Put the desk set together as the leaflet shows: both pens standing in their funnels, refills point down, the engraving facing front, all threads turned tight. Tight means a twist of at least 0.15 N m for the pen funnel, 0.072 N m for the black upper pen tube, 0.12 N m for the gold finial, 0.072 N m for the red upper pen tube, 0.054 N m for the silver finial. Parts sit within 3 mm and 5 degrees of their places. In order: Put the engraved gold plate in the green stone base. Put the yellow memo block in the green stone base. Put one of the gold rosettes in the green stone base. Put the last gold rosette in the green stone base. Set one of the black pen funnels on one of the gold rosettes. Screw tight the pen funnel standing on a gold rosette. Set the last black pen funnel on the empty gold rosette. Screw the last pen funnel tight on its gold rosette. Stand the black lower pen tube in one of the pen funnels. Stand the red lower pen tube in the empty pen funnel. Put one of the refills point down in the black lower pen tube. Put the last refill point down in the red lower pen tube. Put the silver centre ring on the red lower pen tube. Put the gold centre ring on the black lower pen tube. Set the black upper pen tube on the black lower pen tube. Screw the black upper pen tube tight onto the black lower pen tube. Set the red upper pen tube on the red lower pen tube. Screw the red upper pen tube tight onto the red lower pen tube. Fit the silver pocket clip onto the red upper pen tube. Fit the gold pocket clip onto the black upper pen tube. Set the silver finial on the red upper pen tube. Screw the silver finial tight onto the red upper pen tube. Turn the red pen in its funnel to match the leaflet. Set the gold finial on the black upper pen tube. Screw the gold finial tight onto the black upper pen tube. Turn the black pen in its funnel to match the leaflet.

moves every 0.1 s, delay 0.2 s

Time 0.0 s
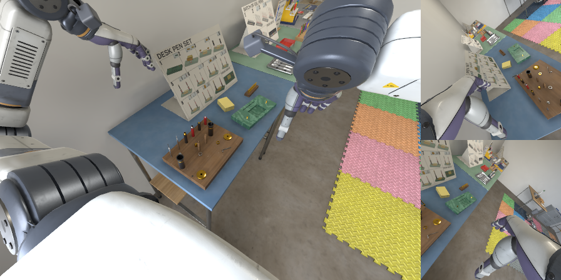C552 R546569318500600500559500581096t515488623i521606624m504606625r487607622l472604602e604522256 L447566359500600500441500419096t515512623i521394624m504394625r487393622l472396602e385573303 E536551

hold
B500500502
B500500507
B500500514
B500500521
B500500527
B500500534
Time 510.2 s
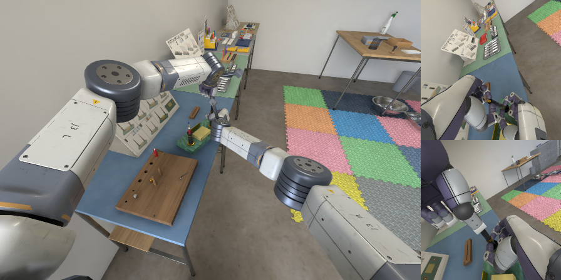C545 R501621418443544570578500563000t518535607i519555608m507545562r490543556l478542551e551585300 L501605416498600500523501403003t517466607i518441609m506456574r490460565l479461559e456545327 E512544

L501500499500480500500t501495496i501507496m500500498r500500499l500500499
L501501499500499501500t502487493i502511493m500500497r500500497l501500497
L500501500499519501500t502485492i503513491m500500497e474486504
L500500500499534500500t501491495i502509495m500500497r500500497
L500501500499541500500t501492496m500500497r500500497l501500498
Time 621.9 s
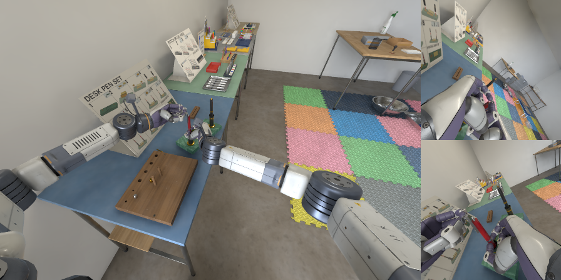C545 R477621386422543545550500586001t518534606i518556608m507545564r490542558l478541552e569593296 L478598384599515498498494400001t518466606i519444609m507456567r490458559l478460554e385588292 E512544

hold
L499501501
hold
hold
hold
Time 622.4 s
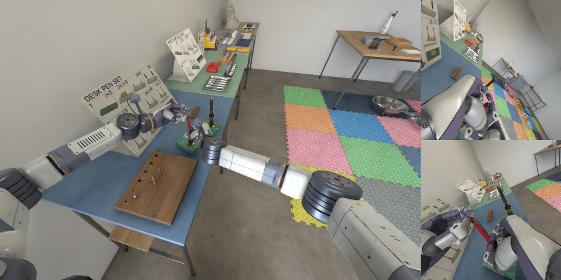C545 R477621386422543545550500586001t518534606i518556608m507545564r490542558l478541552e569593296 L480599385599515498498494400001t518466606i519444609m507456567r490458559l478460554e387589293 E512544

L499500500499500500500
L498501501497500501500
L499502501
L500502500
L500502499
L500502500
L500502500
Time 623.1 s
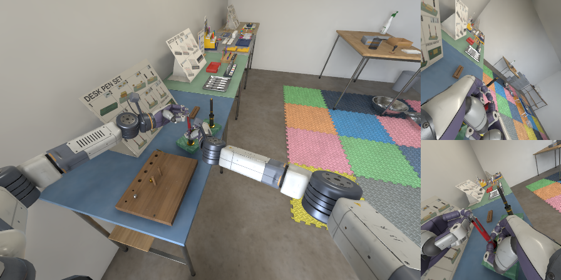C545 R477621386422543545550500586001t518534606i518556608m507545564r490542558l478541552e569593296 L479600385599515497499492400001t518466606i519444609m507456567r490458559l478460553e386588294 E512544

L500502500
hold
hold
hold
hold
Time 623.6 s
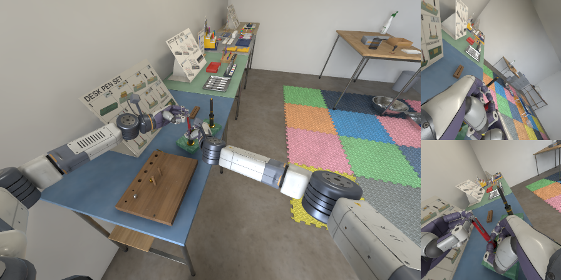C545 R477621386422543545550500586001t518534606i518556608m507545564r490542558l478541552e569593296 L479601385599515497498492400001t518466606i519444609m507456567r490458559l478460553e387588293 E512544

hold
L500501500
Ri501495496r500501499 L500502500t501497499i500503499
Lt500499500i500501500
Lt500501500i500499500
Lt500504500i500496499
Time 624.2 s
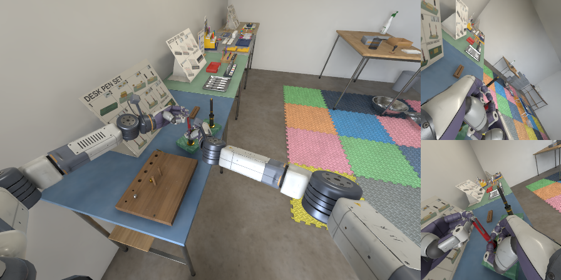C545 R477621386422543545550500586001t518534606i519556608m507545564r490542557l478541552e569593296 L479601385599515497498492400001t518466606i519444609m507456567r490458559l478460553e387589293 E512544

Lt500506500i500494499
Lt500506500i499490499m500501503r500501503l500500502
Lt500503500i499493500m500501505r500502503l500500503
Lm500500506r500502504l500500503
Lm500500505r500501503l500500503
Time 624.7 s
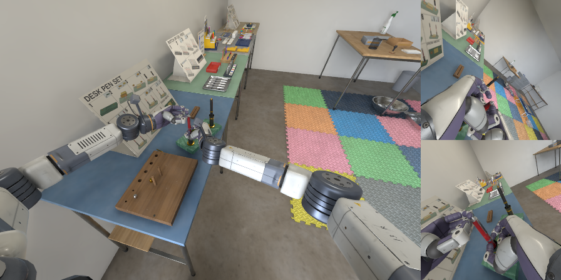C545 R477621386422543545550500586001t518534606i519556608m507545564r490543557l478541552e569593296 L479601385599515497498492400011t518472606i518435608m507456569r490459561l478460555e387589293 E512544

hold
Lt499500500r500500502
Lr500500502l501500501
hold
Rt500501499i501496498 Lr500499501
Rt500501500i500499500 Ll500501501
Rt500499500i500501500
Rt500496501i500503500
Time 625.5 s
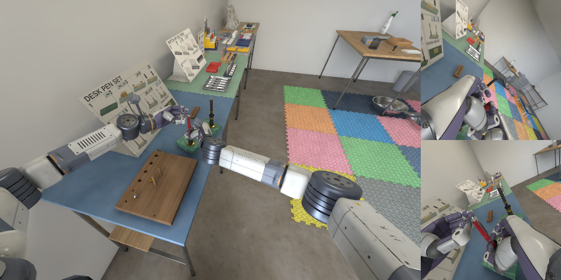C545 R477621386422543545550500586001t518534606i519556608m507545564r490543557l478541552e569593296 L479601385599515497498492400011t517472606i518434608m507456574r490460566l479460559e387589293 E512544

Rt500494500i499505499
Rt499489500i498513499m500499504r500500503l500499503
Rt500494500i499510500m500499507r500500504l500499504
Ri499506500m500499507r500500504l500499503
Rt500501500m499500506r500498505
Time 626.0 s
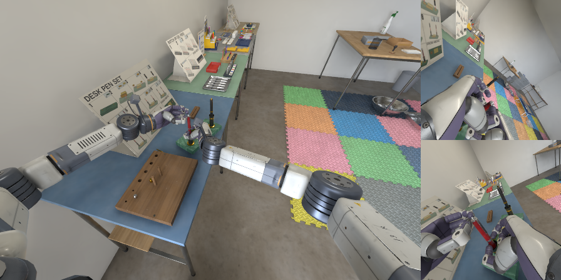C545 R477621386422543545550500586015t517525607i517565607m507544566r490542559l478540554e569593296 L479601385599515497498492400011t517472606i518434608m507456574r490460566l479461559e387589293 E512544

Rl501500502
Rr500498503
Rm500500501r500500502
Rl500500502
R501500499r500500501 L499499500
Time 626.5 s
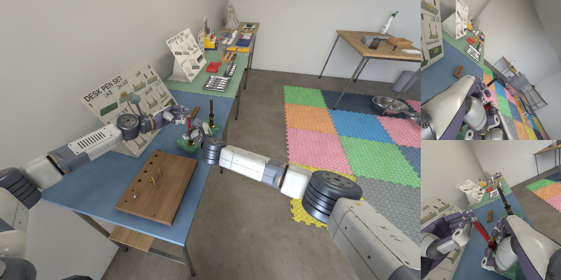C545 R477621386422543545550500586016t517525607i517569608m506543574r490540565l478540558e569593296 L479601385599515497498492400011t517472606i518434608m507456574r490460566l479461559e387589293 E512544

R508496495 L493492500
R517491493 L487485500
R522489502500503500500l501499501 L485489500500502505500
R526489514500507500500 L486498500501505510500t501498500i500501499
R528491526500511500500e501491504 L487506501502507513500i500503499m500500499r500500499l500500499
R529492534500513500500e494489506 L488511501502508515500t500497500i500503500m499500500r500500501l501500500
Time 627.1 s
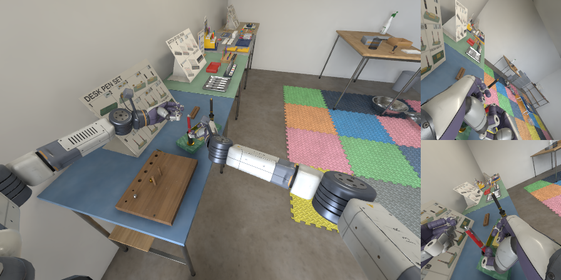C545 R486617387425544549555500584016t517525607i517569608m506543574r490540566l479539560e575592296 L473598385597522494496492400011t517471606i518434608m507456574r490460566l479461559e384583293 E512544

R528491536499514500500e489490506 L489512500502508516500t500499499i500502499r500500499
R527491534499513500500e487492506 L489512499503508517500t500498500i500501500m500500501r500500501l500500501
R524493529500512500500e487493505 L489512499503508517500t500499499i500502499m501500500r500500499l500500499
R520495524500510500500e487493505 L489511500504508516500t500499501i500501501m500500501r500500501l500500501
R514495518500507500500 L490512500504508516500t500499500i500502500m500500499r500500499l500500499
